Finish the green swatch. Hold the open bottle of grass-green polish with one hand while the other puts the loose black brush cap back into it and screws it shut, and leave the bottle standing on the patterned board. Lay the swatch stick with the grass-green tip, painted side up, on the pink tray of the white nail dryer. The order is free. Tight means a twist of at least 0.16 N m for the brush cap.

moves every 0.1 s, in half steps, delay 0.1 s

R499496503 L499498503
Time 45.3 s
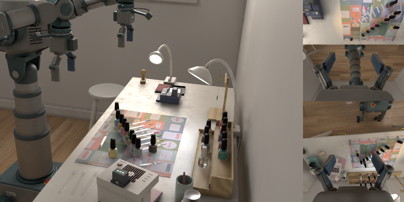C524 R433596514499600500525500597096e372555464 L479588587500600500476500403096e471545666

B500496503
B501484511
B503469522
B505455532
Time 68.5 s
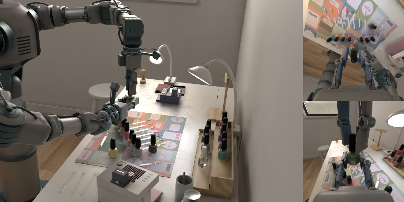C524 R487626541542500591591500458029e412600436 L487617540500600500542500409034e460560616

L497496503501396502500
L497498503501394502500
L497498503500394500500
L496496501502396499500
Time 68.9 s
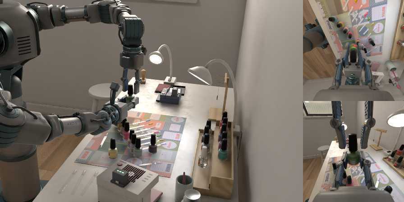C524 R487626541542500591591500458029e412600436 L487617540500600500594500465034e460559616

L498496501500396500500
L498496501500396500500
L497498503501396502500e498488492
L496496501501398502500
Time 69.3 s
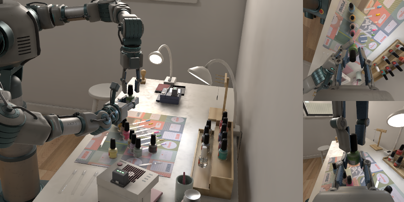C524 R487626541542500591591500458029e412600436 L487617540500600500587500550034e459556615

L496496501500404500500
L496498501500418500500
L499498503500450500500
L499496503
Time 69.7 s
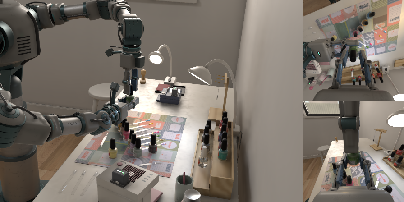C524 R487626541542500591591500458029e412600436 L487617540500600499547501588034e459554615

hold
L497496503500500500466
hold
hold
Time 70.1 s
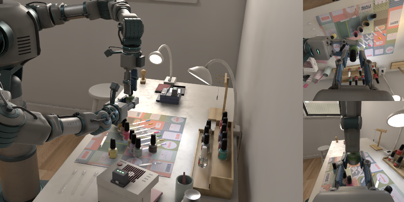C524 R487626541542500591591500458029e412600436 L487616540500600500544501590027e459554615

hold
L499498503500506500500
L499498503499536498500
L499498503499570498500
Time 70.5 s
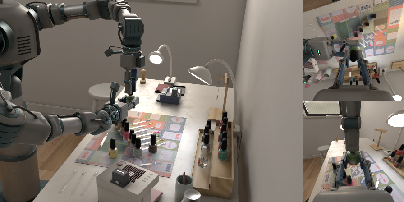C524 R487626541542500591591500458029e412600436 L487616540500600499554501584019e459554615

L499498504499594498500
L499498504499604498500
L499498504499606498500
L499496504499608498500
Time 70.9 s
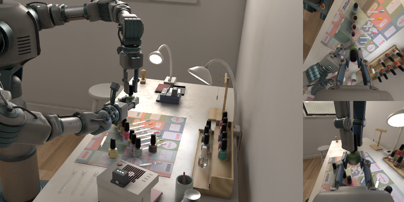C524 R487626541542501591591500458029e412600436 L487617540500600500594500535019e459556615

L499496504500608500500
L499498504500608500500
L499498503499608498500
L499498504499608498500
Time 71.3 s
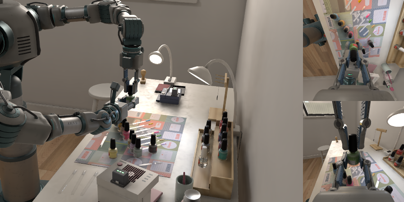C524 R487626541542501591591500458029e412600436 L487617540500600500590500456019e460559616

L499498504500608500500
L499498504500608500500
L501496502500610500500
L501496502500608500500e499502492
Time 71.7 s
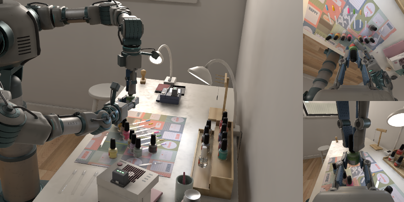C524 R487626541542500591591500458029e412600436 L487617540500600499520499402019e460562616

L499498503500608500500
L499498503499608498500
L497496503499602498500
L497498503499588498500
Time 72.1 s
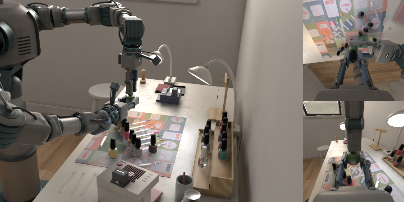C524 R487626541543500590590500457029e412600436 L488617540500600499446499416019e460562616

L497498503500554500500
hold
hold
hold
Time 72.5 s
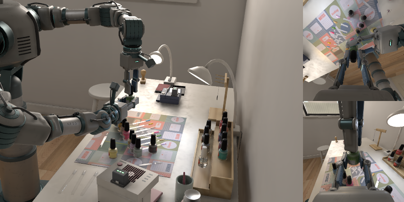C524 R487626541543500590590500457029e412600436 L487617540500600499428499430019e460563615

R498496501500498500530
hold
hold
R497498503500500500500
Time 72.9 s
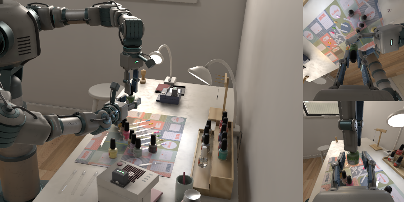C524 R487626541542500591591500458056e412600435 L487617540500600500428500431019e460563615

R497496503
hold
R493496492
R484498471
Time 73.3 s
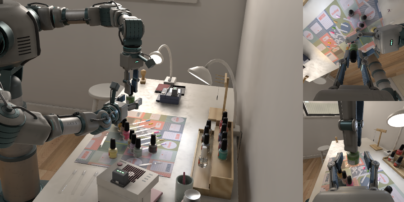C524 R487626541542500591591500458060e412600435 L487617540500600500428500431019e460563615

R472496446
R462490424
R465484425495488491460 L491506499499498498500
R476482445483468480460 L482522491500490500500
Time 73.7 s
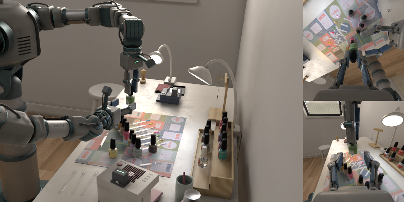C524 R480625526540501592592497460060e402592428 L487618539500600500428500430019e460563615

R486484463472454471460e530444501 L472546484500480500500
R489484468469448468466e541450510 L461570477500472500500
R491480467469446468500e545454515 L459582478500468500500
R491480467467446469500 L467584481500468500500
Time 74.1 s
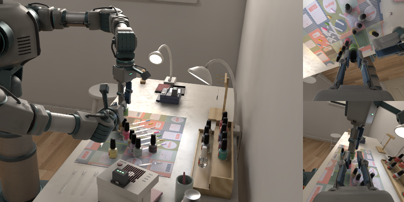C524 R478622518507516598596471497018e407581428 L480632535500600500443500418019e460570612

R491478467467448469500 L477584488500470500500
R491478467469448468500 L486582496500472500500
R491478467468446466500 L491572499498476501500
R493478466468446466500 L496558499497486499500
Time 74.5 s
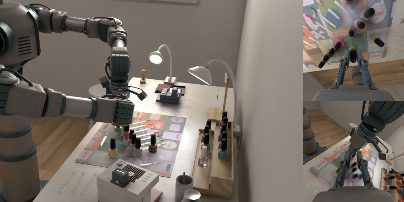C524 R476618509478540589579454540018e415574432 L476650533499600500461500408019e460580610

R493476466468448466500 L498540501499494498500
R493476465467448469500e536460526 L497524503
R493476465467446469500e531458525 L497510503
R495476464468446466500e526456523 L499502503
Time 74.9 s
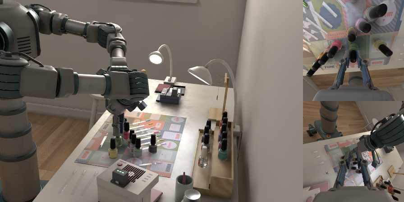C524 R474614501461566565545452576018e421566436 L476657532500600500463500407019e459584609

R495478464468448466500 L499500503
R496476463468448466500
R496478463466446467500
R497476465467446469500
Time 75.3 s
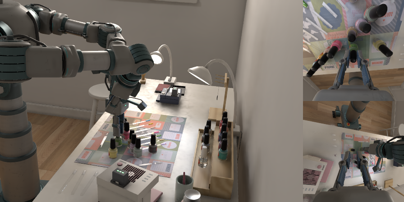C524 R474611493461585536507464593018e422560438 L476657532500600500463500407019e459584609

R497474465469448468500
R497474465469448468500
R498478467472456471500e486474496
R499482477478466478500
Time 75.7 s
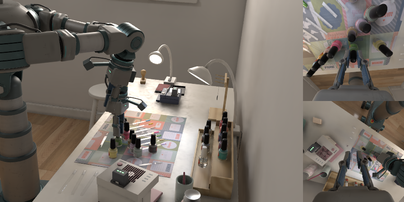C524 R473606484478598499461492592018e419552437 L476657532500600500463500407019e459583609

R498488488487478487500
R499494496
R498496501499498498500
hold
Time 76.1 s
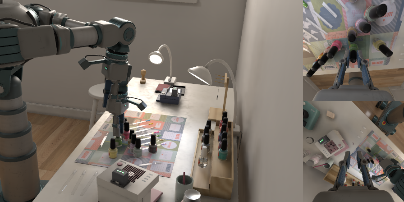C524 R473605482484598492452500588018e418551437 L476657532500600500463500407019e459583609

hold
L497500503500500500515
hold
hold
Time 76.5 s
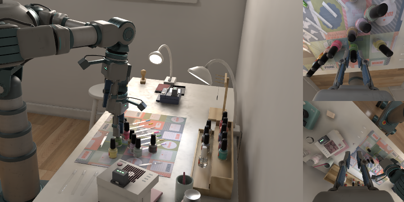C524 R473605482485599492452500588018e418551437 L476657532500600500463500407033e459584608

hold
L499484503
L499466503
R501502510 L498442507
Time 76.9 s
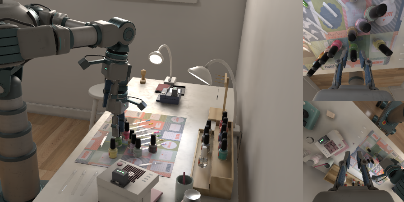C524 R473605482485599492452500588018e418551437 L476654533500600500463500407034e459582609

R507512527 L496420514
R515524552 L493416536
R524534572 L491432568
R529540587e563506557 L490448592
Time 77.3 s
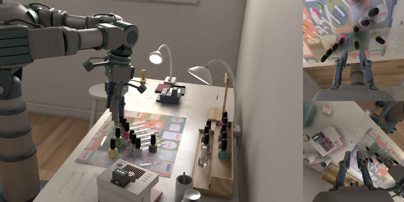C524 R476609490485598492452500588018e422551440 L476640538500600500464500407034e460575614

R530544591 L489458600
R530546591 L487462601
R530546591 L487462601
R529546589 L486462599e478472587
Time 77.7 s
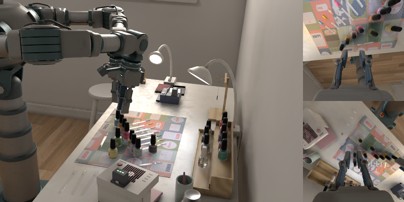C524 R484621512484598491452500588018e439555457 L473630561500600499464499407034e459568640

R531546589499500498500 L487466595e473474585
R531546587 L488470580e474486569
R528550586 L491478558
R524552572 L494488533
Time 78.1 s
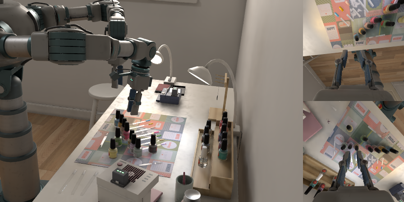C524 R490632531484598491452500588018e449561474 L471624578500600499464499407034e453564656

R517550551 L496494514
R511552532e514528542
R507556521
R505552515
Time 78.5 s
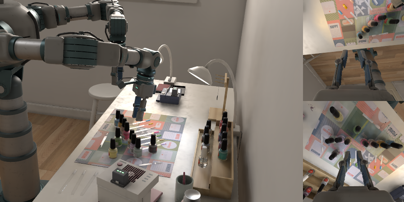C524 R494644540484598491452500588018e453568484 L471624580500600500464499407034e452564657

R504544511
R502528506 L497496499499500498500
R499510503 L497496499
hold
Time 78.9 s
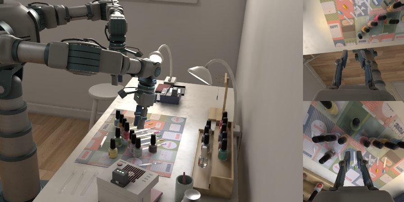C524 R495651542484598491452500588018e454572487 L471624580500600499464499407034e452564657

R497496499
hold
hold
hold
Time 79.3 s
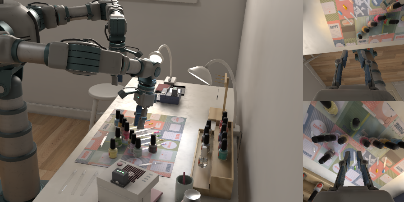C524 R495651542485598491452500588018e453572487 L471624580500600499464499407034e452564657

R497496497 L497498497
hold
L499498496
hold
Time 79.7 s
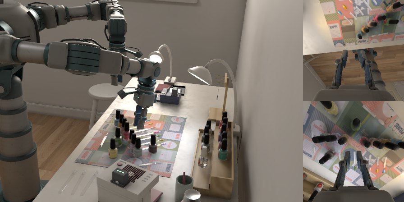C524 R494651541485598491452500588018e453572486 L471624579500600499464500407034e453564657

hold
R496518499
R492540501
R492550501
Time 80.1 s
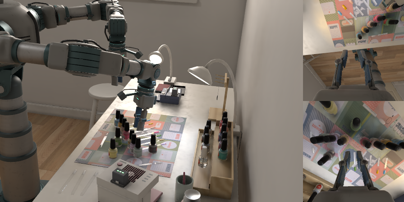C524 R494654541485598491453500588018e453573486 L471624579500600499464500407034e453564657

R494548500
R494540500
R495530497
R497520499
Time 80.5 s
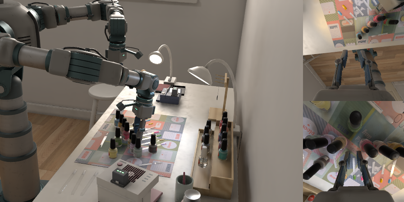C524 R493664542485598491453500588018e453579488 L471624579500600499464500407034e453564657

R497510499
R497504499
hold
R497504499500500500491
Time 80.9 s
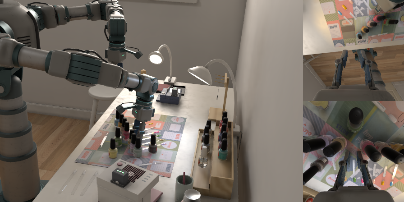C524 R493666542485599492453500588018e453581489 L471624579500600499464500407034e453564657

hold
hold
R501502496498502501497
hold
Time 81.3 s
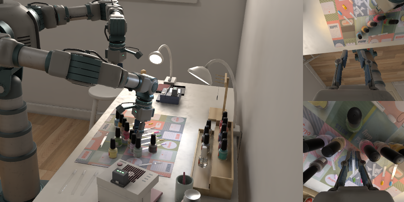C524 R493666542485598492453500588008e453581489 L471624579500600499464499407034e453564657

hold
hold
hold
R499488496
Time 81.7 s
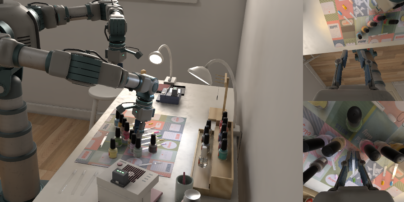C524 R493666542485598492453500588008e453581489 L471624579500600499464499407034e453564657

R499472496
R497444499
R497422499
R498408492500506500500
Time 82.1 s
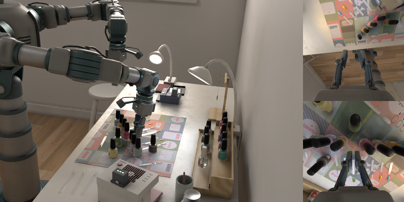C524 R493658542485598491453501588008e453578487 L471624579500600499464499407034e453564657

R499404485500516500500e495448478
R501412466500534500500e491454467
R502426449501554502500e485464454
R503450432503564501500e479476442
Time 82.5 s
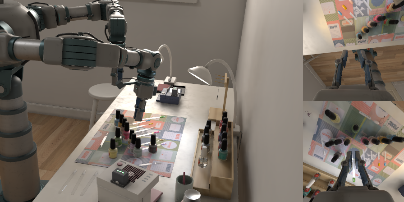C524 R494639537484599494470501595008e452567481 L471624579500600499464499407034e453564657

R503470419500564500500
R505486412500562500500
R506494410500562500500
R507498407500564500500
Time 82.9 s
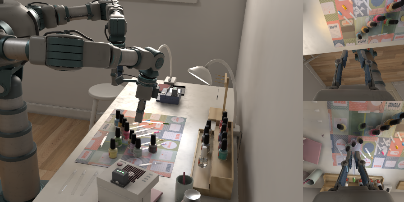C524 R496634517483599504524500597008e444562463 L471624579500600499464499407034e453564657

R507498407500564500500
R506498408500562500500e470500453
R506502410500562500500
R506514416498562501500
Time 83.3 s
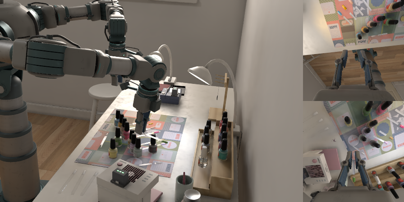C524 R497634499486598511561500579008e438562453 L471624579500600499464500407034e453564657

R505526427498558501500
R503530446500546500500
R501524466499530498500
R499510485499516498500
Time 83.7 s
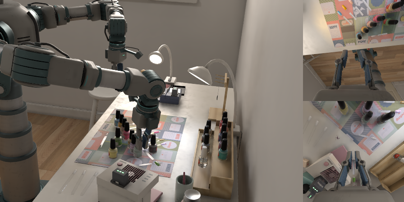C524 R499641484491598515588500548008e431566445 L471624579500600500464500407034e453564657

R497500497
hold
hold
hold
